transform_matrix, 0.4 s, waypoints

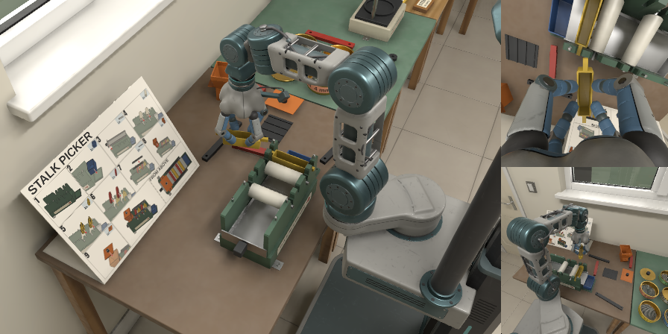R 497 46 187, 1 0 -100, 44 90 0, 38, tips 0 -28 157, 30 0 157, 0 29 157, -29 0 157. Camera 43 846 1115, 31 -58 -75, -88 -47 0
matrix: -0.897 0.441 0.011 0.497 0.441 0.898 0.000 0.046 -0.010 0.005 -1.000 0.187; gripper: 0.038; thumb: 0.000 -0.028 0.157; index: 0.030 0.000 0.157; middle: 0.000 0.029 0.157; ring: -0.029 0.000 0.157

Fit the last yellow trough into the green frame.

matrix: -0.716 0.698 0.002 0.380 0.698 0.716 0.000 0.097 -0.002 0.001 -1.000 0.190; gripper: 0.023; thumb: 0.000 -0.018 0.154; index: 0.016 0.000 0.151; middle: 0.000 0.014 0.151; ring: -0.014 0.000 0.151
